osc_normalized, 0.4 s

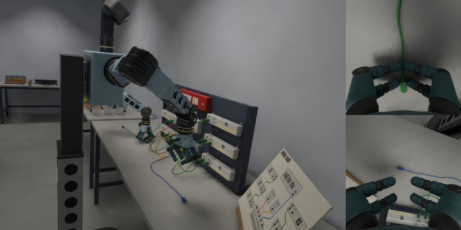R 288 -401 173, 2 1 -100, -30 95 0, 24, tips 19 -20 109, 19 20 109, -19 20 109, -19 -20 109. L 398 331 -6, 1 -2 -100, 99 17 0, 0, tips 19 6 110, 19 -9 110, -19 -14 109, -19 15 109. Base. Camera -184 -1214 589, 44 87 -22, 90 -43 9

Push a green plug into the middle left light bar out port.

[0.000, 0.000, 0.000, 0.000, 0.000, 0.000, 0.57, 0.000, 0.000, 0.000, 0.000, 0.000, 0.000, 0.000, 0.000, 0.000, 0.000, 0.000, 0.000, 0.000, 0.000, 0.000, 0.000, 0.000, 0.000, 1.00, 0.000, -0.078, -0.091, 0.000, 0.113, -0.145, 0.000, 0.146, -0.134, 0.000, -0.153, -0.137, 0.000, 0.000, 0.000]
